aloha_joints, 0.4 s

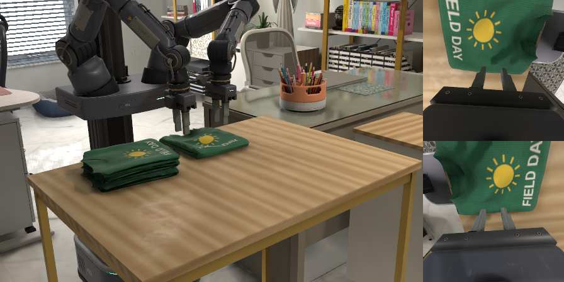R joints -17 53 -3 88 -22 46 -59, 519 -72 69, 0 3 -100, 100 1 0, 34. L joints 16 62 45 90 -66 65 -35, 518 81 70, 0 -3 -100, -100 0 0, 34. Torso joints 542. Base. Camera 1770 -881 531, -76 56 -32, 60 80 -3
[0.275, 1.073, 0.777, 1.567, -1.144, 1.139, -0.604, 0.31, -0.298, 0.930, -0.047, 1.536, -0.391, 0.797, -1.022, 0.31, 0.542, 0.000, 0.000, 0.000]

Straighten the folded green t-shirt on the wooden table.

[0.286, 1.045, 0.761, 1.679, -1.162, 1.085, -0.528, 0.31, -0.325, 0.899, -0.061, 1.650, -0.405, 0.724, -0.974, 0.31, 0.542, 0.000, 0.000, 0.000]
